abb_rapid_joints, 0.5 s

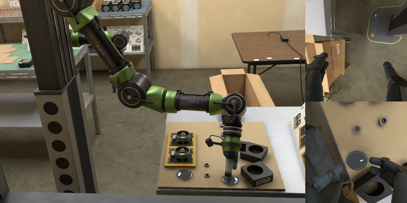R joints 10 24 67 -40 -91 -91, 589 -385 971, -1 1 -100, 18 98 0, 57, tips 0 -38 135, 12 36 136, -12 36 137. L joints 0 -57 145 0 -108 0, 137 220 1031, 34 0 -94, -94 0 -34, 126, tips 0 75 145, 12 -74 147, -12 -74 147. Torso joints 811. Base. Camera 489 -1397 1762, -13 88 -45, 99 11 -6
T_ROB_R: MoveAbsJ [10.4,24.1,67.0,-39.8,-91.1,-91.0], vmax, fine, tool0;
T_ROB_R: g_MoveTo 56.9;
T_ROB_R: Set_thumb [0.0,-37.5,135.3];
T_ROB_R: Set_index [11.5,36.5,136.4];
T_ROB_R: Set_middle [-11.5,36.4,136.5];
T_ROB_L: MoveAbsJ [0.2,-56.8,144.5,0.0,-108.0,-0.4], vmax, fine, tool0;
T_ROB_L: g_MoveTo 126.1;
T_ROB_L: Set_thumb [0.0,75.2,145.4];
T_ROB_L: Set_index [11.5,-74.1,146.5];
T_ROB_L: Set_middle [-11.5,-74.1,146.5];
Set_torso [811.0];
Set_base [0.0,0.0,0.0];

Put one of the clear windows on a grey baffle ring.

T_ROB_R: MoveAbsJ [10.4,24.0,66.7,-39.8,-90.3,-90.8], vmax, fine, tool0;
T_ROB_R: g_MoveTo 57.1;
T_ROB_R: Set_thumb [0.0,-37.7,135.3];
T_ROB_R: Set_middle [-11.5,36.9,136.7];
Set_base [0.1,0.1,0.0];
